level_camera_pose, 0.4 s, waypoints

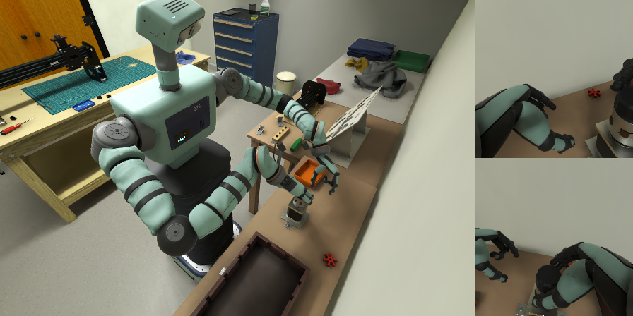R 200 578 437, 46 82 35, 60 0 -80, 53, tips 13 6 105, 18 72 105, 3 72 105. L 288 616 483, -31 82 -48, -84 0 55, 33, tips 13 -8 104, 13 -70 105, 5 -37 62. Base. Camera 1577, -1 69 72, 100 1 0
R550645359546582535560500420053t500500500i500500500m500500500 L572654371469582452416500555033t500500500i500500500m500500500 B500500500

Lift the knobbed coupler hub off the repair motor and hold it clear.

R550645359546582535560500420049t500503500i500496500m500496500
